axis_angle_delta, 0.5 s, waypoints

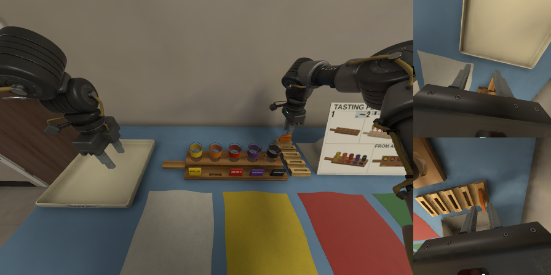R 649 -396 915, -1 -18 -98, 100 -1 -1, 24. L 412 291 1001, 0 -1 -100, 100 -1 0, 51. Base. Head 0 43. Camera 133 0 1346, 73 0 -68, 0 -100 0

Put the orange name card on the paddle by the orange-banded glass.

right position: 0.0 -0.6 -4.3; rotation: 0.54 -0.84 -0.04 0.7
left position: 0.0 0.0 0.0
base: 0.0 0.0 0.0
head: -0.2 0.0
